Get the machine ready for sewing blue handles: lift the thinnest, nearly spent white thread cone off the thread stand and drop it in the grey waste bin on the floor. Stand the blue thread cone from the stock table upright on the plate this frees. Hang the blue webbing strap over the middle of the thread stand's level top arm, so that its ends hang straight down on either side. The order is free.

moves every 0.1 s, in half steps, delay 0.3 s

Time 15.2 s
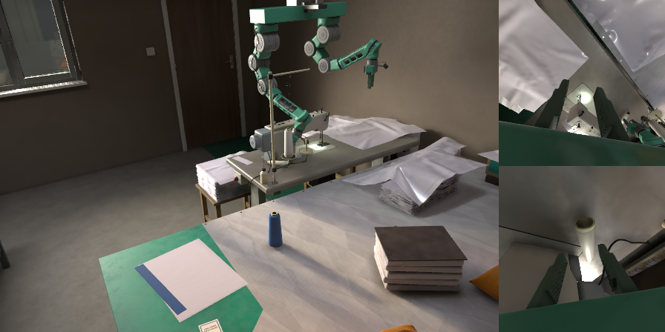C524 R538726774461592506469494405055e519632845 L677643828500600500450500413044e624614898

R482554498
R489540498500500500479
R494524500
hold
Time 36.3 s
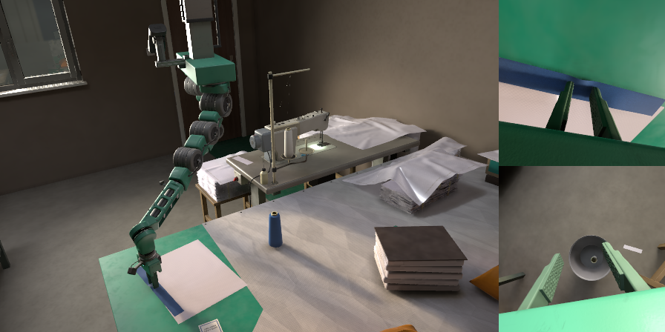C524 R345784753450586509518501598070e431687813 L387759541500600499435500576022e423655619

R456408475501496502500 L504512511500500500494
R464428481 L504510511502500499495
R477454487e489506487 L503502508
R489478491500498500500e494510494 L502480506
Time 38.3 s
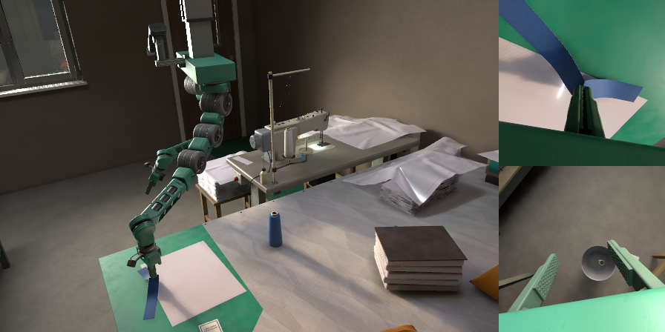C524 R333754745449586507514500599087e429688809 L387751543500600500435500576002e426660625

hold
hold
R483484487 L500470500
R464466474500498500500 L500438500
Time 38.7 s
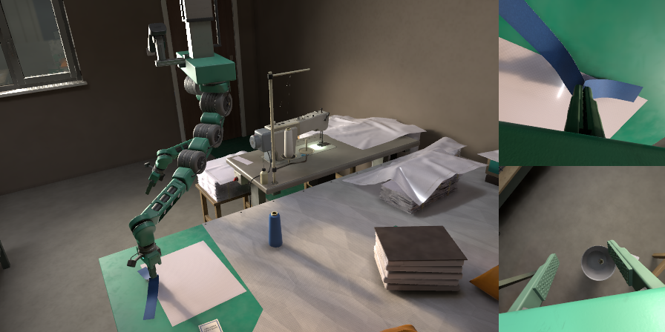C524 R333754745449586507514500599087e429688809 L387751543500600500435500576002e426660625

R442444461 L499408496
R434436455500496500500 L499398498
R429430452501496502500 L500392500
R428430451501496502500 L499392503
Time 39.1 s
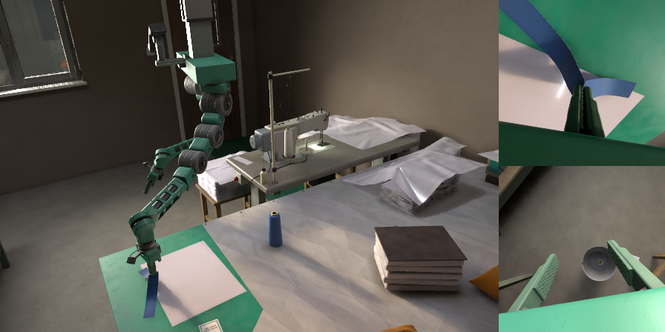C524 R328750742449586506513500599087e425688804 L388743543500600500435500576002e427661627

R428430451500496500500 L492394513
R428428451500494500500 L480400528
R428428451 L462418555
R429430452500496500500 L446440578
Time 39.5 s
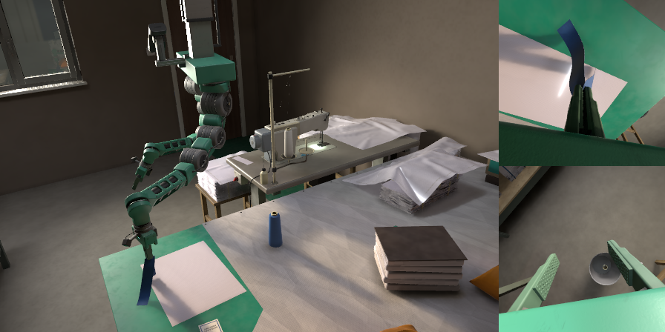C524 R315737732448585506511500599087e414689793 L387723543500600500435500576002e428659630

R427428453500496500500 L440458590
R427428453500494500500 L439464588
R431432454 L451472572
R438438456501496502500 L463480553
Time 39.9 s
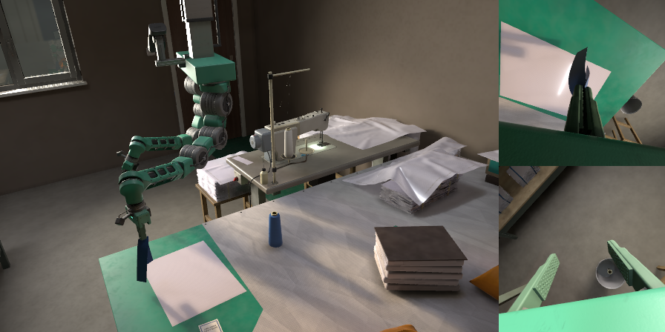C524 R300723723448586504507500600087e400685781 L380708554500600499435500576002e426658637

R450450464 L479490531
R464464474498496501500
R481482487 L499500503500500500500
hold
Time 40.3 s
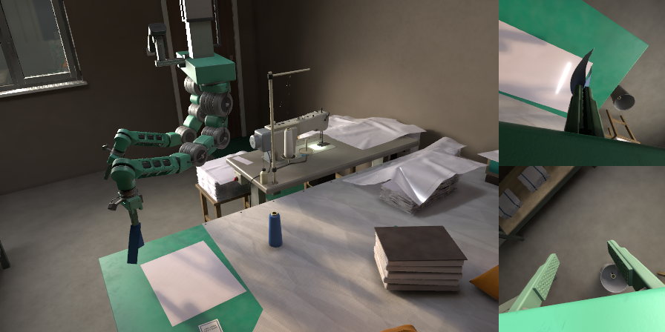C524 R287710714448585503504499600087e388679771 L371702567500600500435500576002e425658643

hold
hold
hold
hold
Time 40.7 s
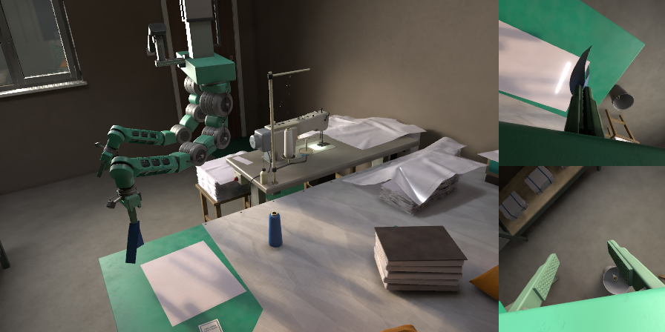C524 R283706711448585501503500600087e386677769 L370702568500600500435500576002e424658643

hold
hold
hold
hold
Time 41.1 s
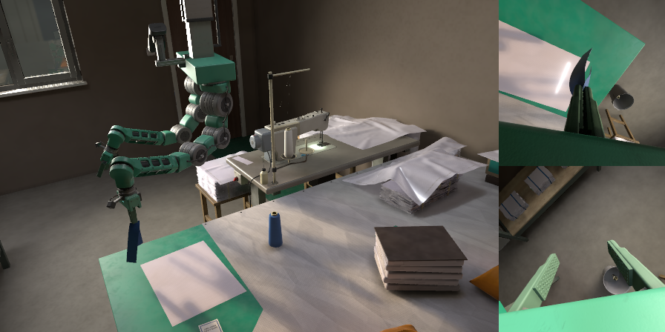C524 R283706711448585501503500600087e386677769 L370702568500600500435500576002e424658643

hold
hold
hold
hold
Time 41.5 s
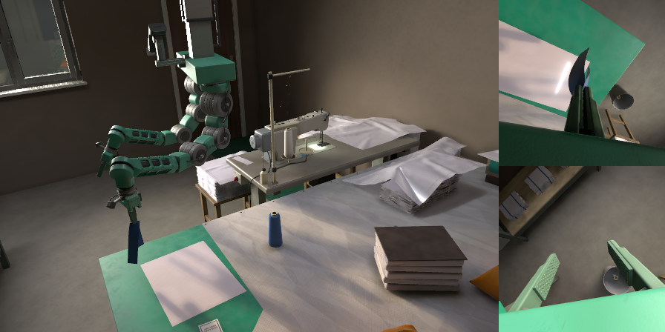C524 R283706711448585501503500600087e386677769 L370702568500600500435500576002e424658643

hold
hold
hold
hold
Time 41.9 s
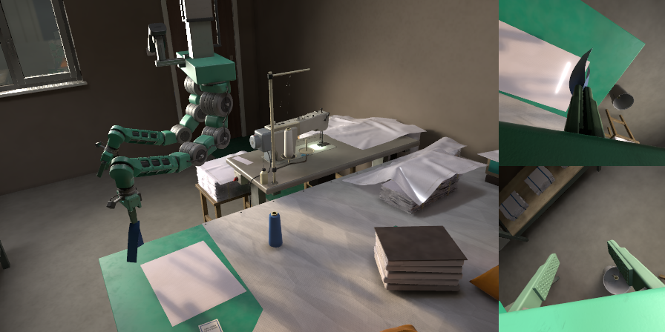C524 R283706711448585501503500600087e386677769 L370702568500600500435500576002e424658643

hold
hold
hold
hold
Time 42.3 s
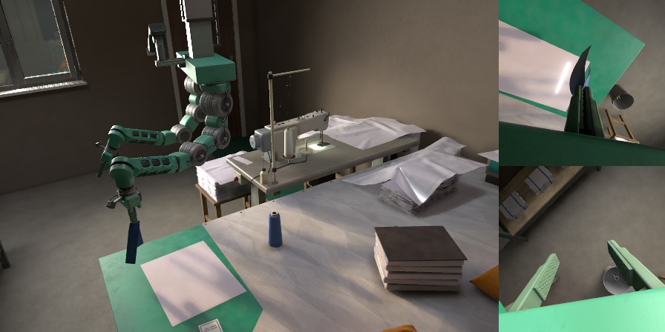C524 R283706711448585501503500600087e386677769 L370702568500600500435500576002e424658643

hold
hold
hold
hold
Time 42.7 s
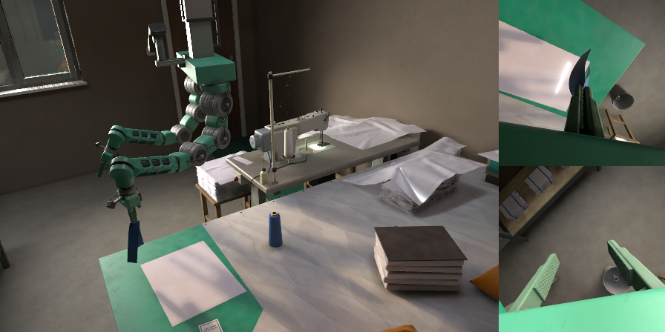C524 R283706711448585501503500600087e386677769 L370702568500600500435500576002e424658643

hold
hold
L500498500
R500490500 L500490500
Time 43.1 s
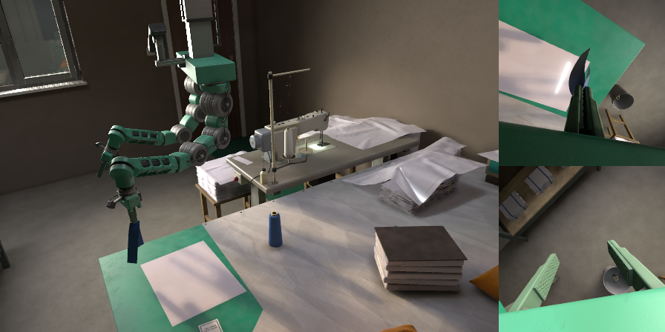C524 R283706711448585501503500600087e386677769 L370702568500600500435500576002e424658643

R500476500e500468500 L500476500e500472500
R499456498e502448499 L500458500e500454500
R499446498e500440500 L500444500e500442500
R500444500e499446498 L500444500e499446498
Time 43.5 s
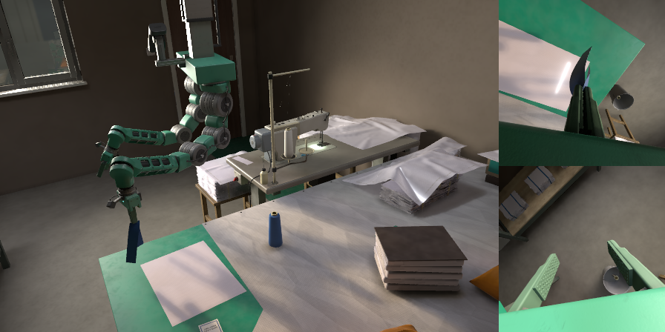C524 R284705711448585501503500600087e386676769 L370701568500600500435500576002e424657643

R500446500e499448498 L500446500e499448498
R501454502e500452500 L500456500e500452500
R500470500e502462499 L500470500e500464500
hold
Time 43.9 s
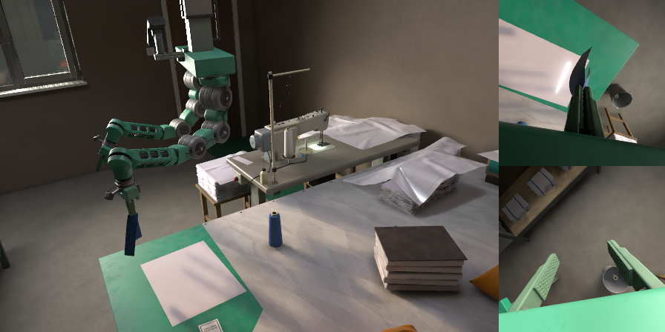C524 R283695711448585501503500600087e386664769 L370690568500600500435500576002e424646643

hold
hold
hold
R500498500
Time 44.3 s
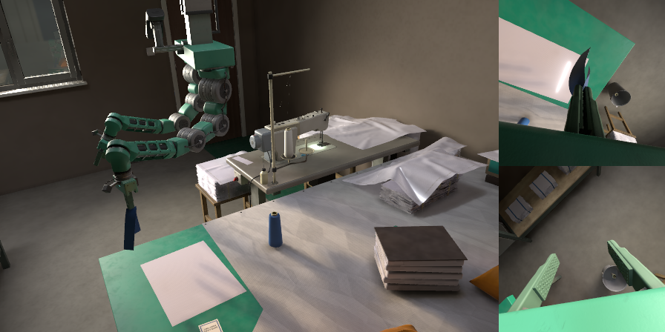C524 R283690711448585501503500600087e386659770 L370686568500600500435500576002e425641643

hold
hold
hold
B499502504
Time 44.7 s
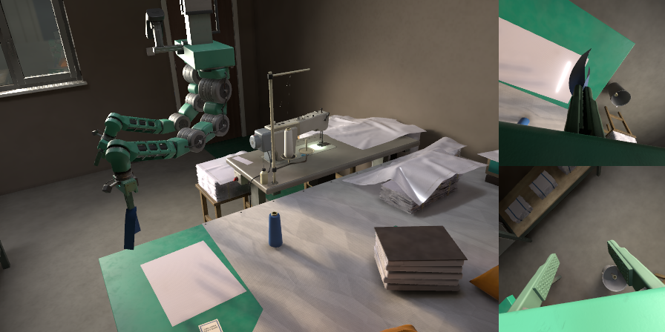C524 R283690711448585501503500600087e386660770 L370685568500600500435500576002e425641643

B498509512
B497519524
B496529536
B495538547
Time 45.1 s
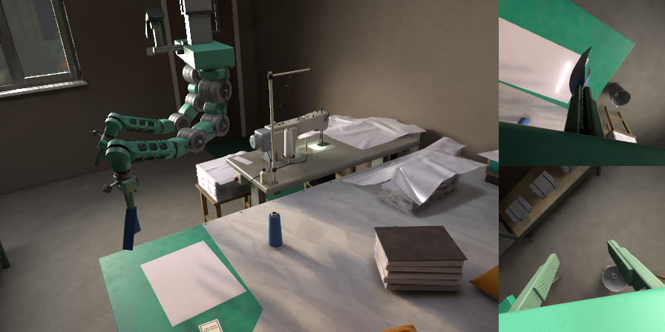C524 R284689710448585501502500600087e387660768 L372686568500600500434500576002e427641642

B494545556
B495552563
B498559570
B501564575
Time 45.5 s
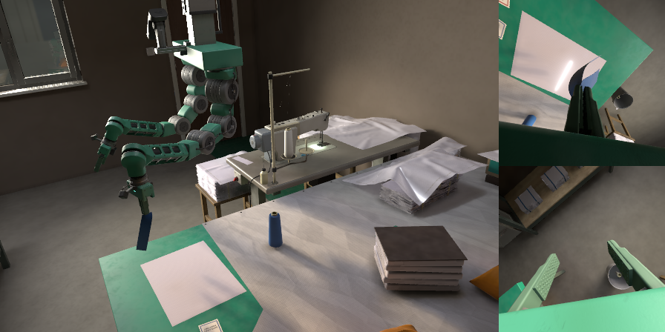C524 R294689681448585495491500600087e390660748 L397686550500600500426500568002e446641629

B505567579
B508568580
B510568580
B511566578
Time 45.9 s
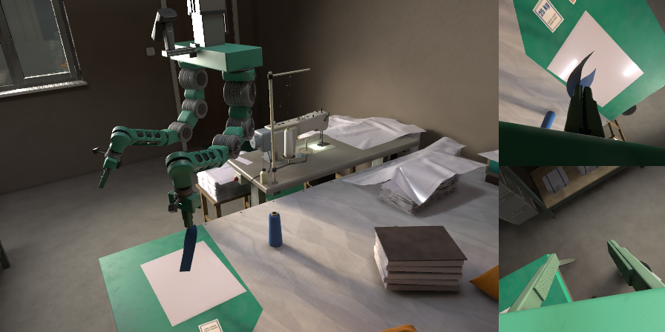C524 R319689629450585484470500595087e399660713 L448685522500600500414500551002e479641609

B511563575
R503500501500500500500 B510558569
B509553563
B508546555
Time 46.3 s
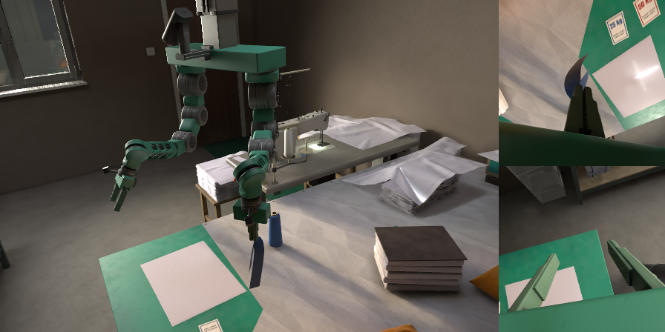C524 R355690575455585473449500586087e413660676 L506685501500600500404500529002e515641593

B507539546
B505530535
B504520524
B502510513
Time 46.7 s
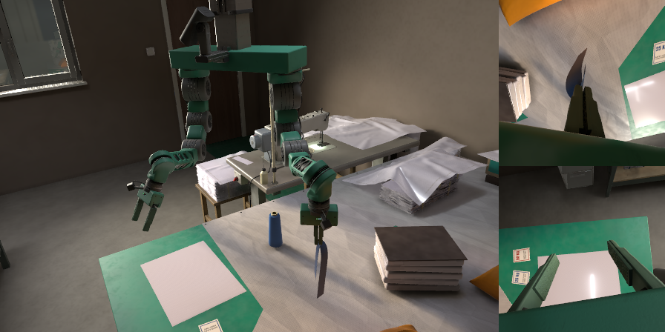C524 R391690541461585466435500576087e428659651 L552685494500600500401500512002e542641587

R494500502
hold
hold
hold
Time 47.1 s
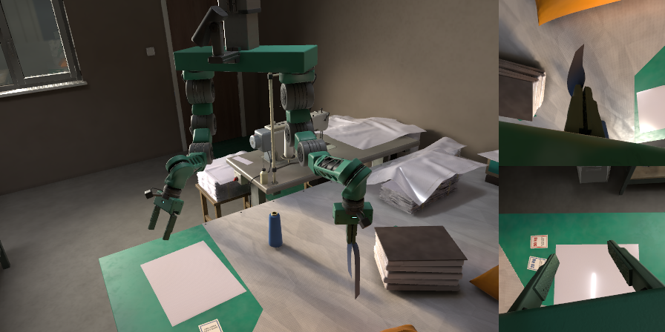C524 R405689530463585463430500571087e433660645 L568685494500600500400500506002e551641586

hold
hold
R523504518500494500500 L473490501500506500500
R551508538500488500500 L446478502500512500500
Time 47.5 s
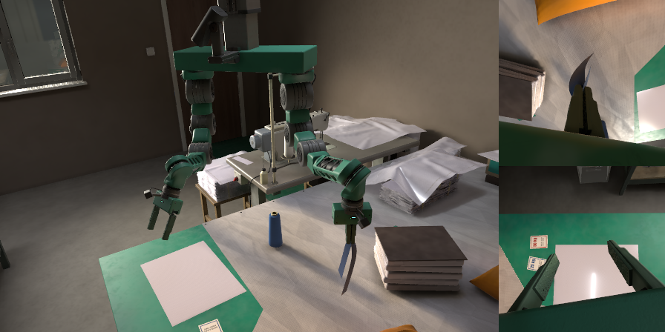C524 R404690531463585463430500571087e433660646 L567685495500600500400500506002e550641586

R579514558500482500500 L417464505500518500500
R590514566500480500500 L405460507500520500500
R598514570500478500500 L396454504500522500500
R600514571500478500500 L393454503500522500500
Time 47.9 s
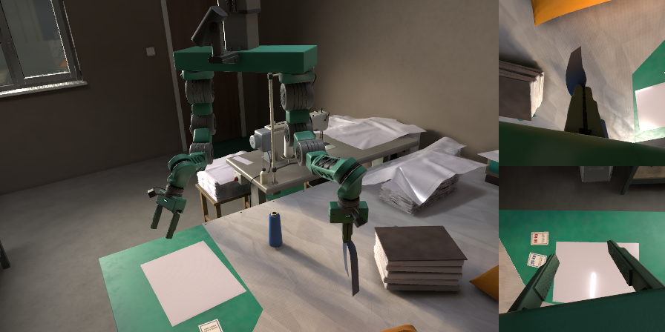C524 R410691536465585461426500568087e435663653 L560683495500600500401500511002e547640587

R600514571502478499500 L391454503501522502500
R599516572502478499500 L393456503501522502500
R600514571502478499500 L393454503500524500500
R600516571500478500500 L395454502500522500500
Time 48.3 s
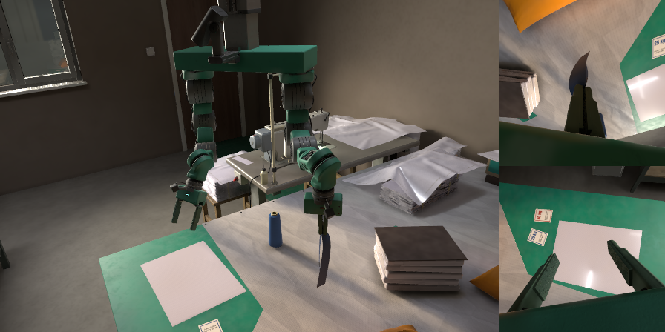C524 R429693549470585456417500556087e437667668 L540674496501600499403501525002e540636587

R600514571500478500500 L394454505500522500500
R600516571500478500500 L393454503500522500500
R600514571501478497500e491502529 L391454503501524502500e460448488
R600516571501478497500e477502537 L393454503501524502500
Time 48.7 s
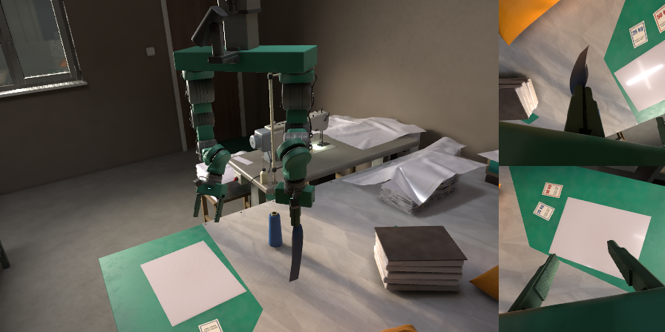C524 R449696564477585453410500543087e436669682 L519665496500600500408500540002e533630585

R603516573499476498500e475498532 L393452503500524500500
R602518575500476500500e475496525 L394456505500522500500
R601516573502476499500 L392456505501522502500
R603514573502478499500 L393454503501522502500e450466477
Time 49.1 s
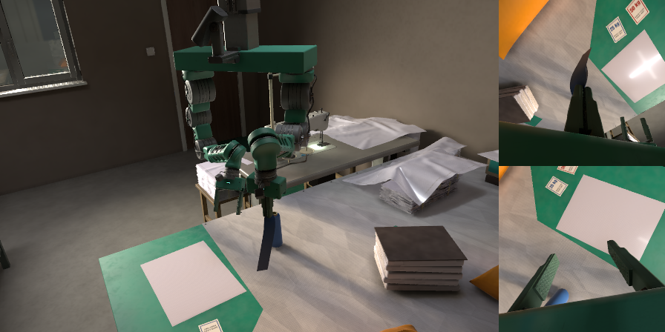C524 R468698578485585450404500530087e432669689 L498656497500600500416500554002e524620582

R603516573501478497500 L393452503500522500500e445464476
R601516573499478498500 L396456504500522500500e445460476
R599514572500478500500e494502496 L394452505498524501500e445448481
R595514567502478499500 L393454503498524501500e443446481
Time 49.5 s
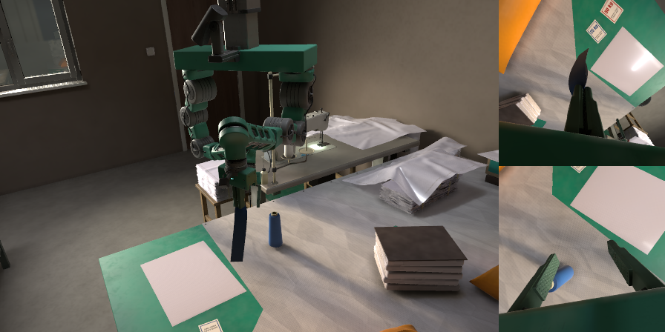C524 R488701592492585448401499514087e428670691 L477647498500600500425500566002e514613578

R580512555502482499500e507500489 L398456503499522503500e443448481
R558510541502488499500e506500492 L404460503501520502500e445456481
R533508523502494499500e506502494 L422468501501516502500e454466484
L443476500498512501500
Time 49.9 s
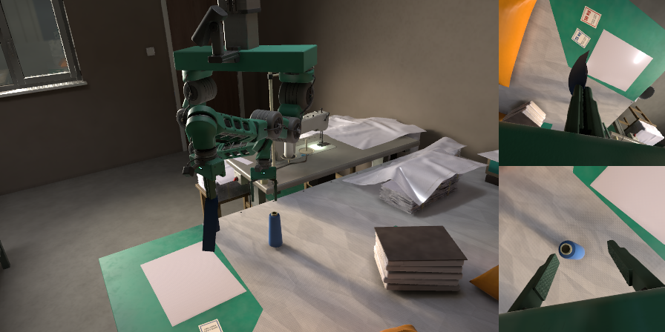C524 R506704606500585447400500500087e428669688 L456638499501600500436500577002e503602574

L470486500498506501500
R500500500
hold
hold
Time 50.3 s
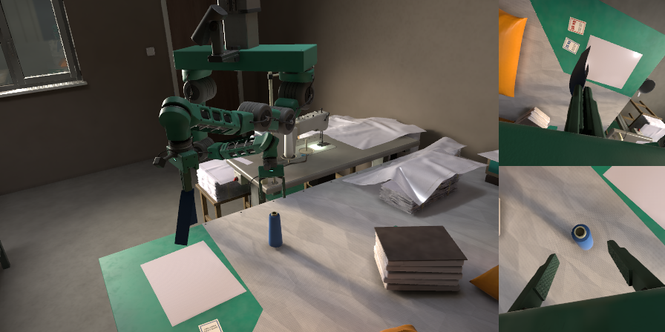C524 R512705610502585448400500496087e429669687 L442632499500600500445500583002e496595572

hold
hold
hold
hold
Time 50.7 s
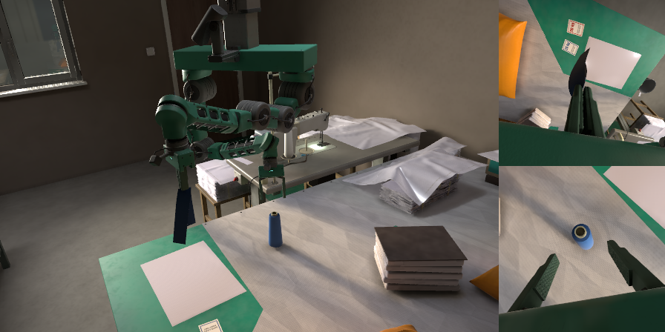C524 R512705610502585448400500496087e429669687 L442632499500600500445500583002e496596572

hold
hold
R499504498
R500520487
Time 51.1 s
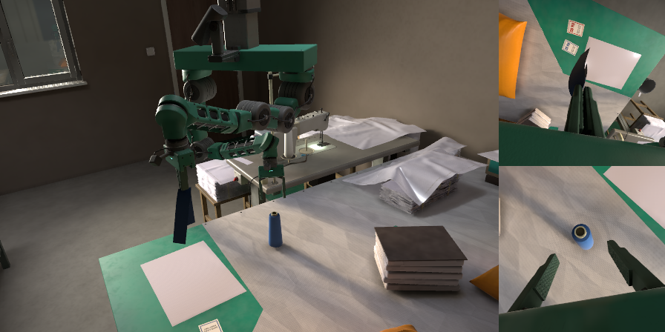C524 R512705610502585448400500496087e429669687 L442632499500600500445500583002e496596572

R500540475
R502556463
R503564459
R501568460
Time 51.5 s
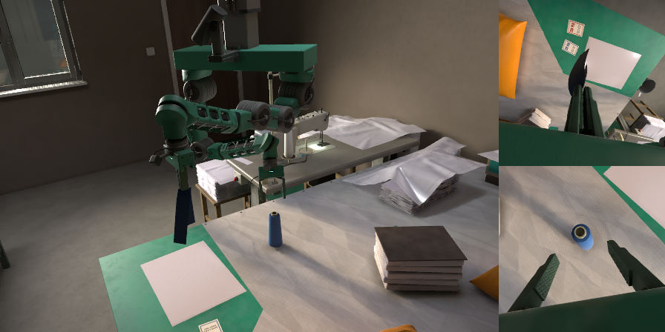C524 R512707609502586448400500496087e430670687 L442632499500600500445500583002e496596572

R500570458
R501568460497498499500
R501564460
R502554468
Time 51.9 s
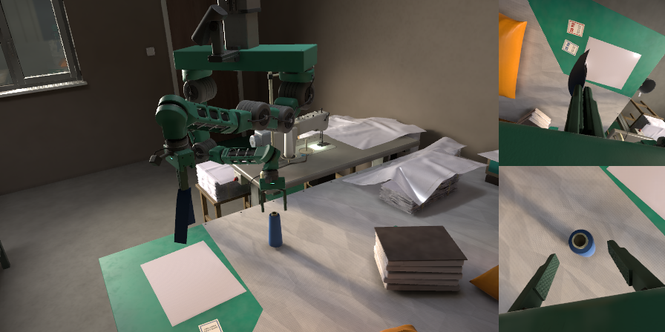C524 R512720601502586448400500496087e433671685 L442632499500600500445500583002e496596572

R502540474500500500500
R502522487
hold
hold
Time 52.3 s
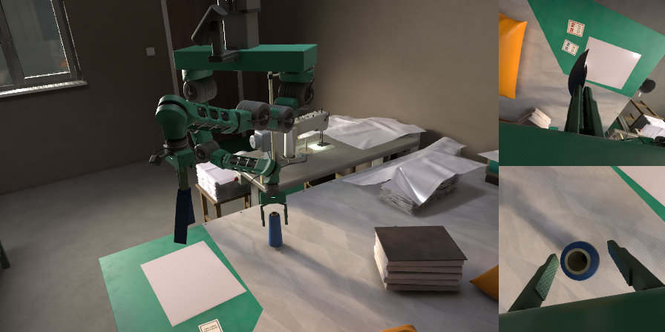C524 R512732593502585448400500496087e436672683 L442632499500600500445500583002e496596572

R500498500500500500460
R500498500500500500460
R500500500500500500460
hold
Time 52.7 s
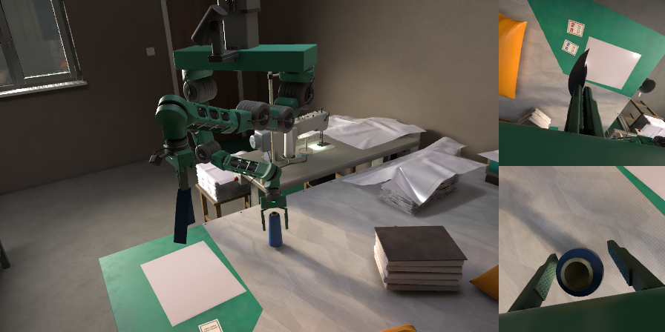C524 R512734593502585448400500496087e436673683 L442632499500600500445500583002e496596572

R500500500
R499498498500500500460
R499498498500500500463
R500500500
